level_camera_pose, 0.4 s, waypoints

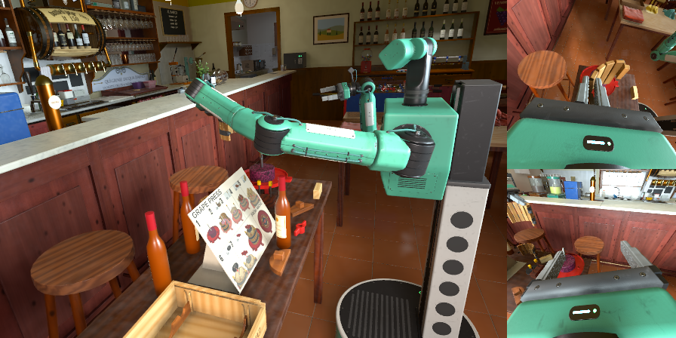R 339 229 1638, -98 15 16, 12 -21 97, 110. L -147 234 1328, 29 53 80, 94 0 -34, 12. Base. Camera 665, -2 35 94, 100 6 0
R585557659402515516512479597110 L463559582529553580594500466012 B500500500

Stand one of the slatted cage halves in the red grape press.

L463558582529553580594500466000 B499396498
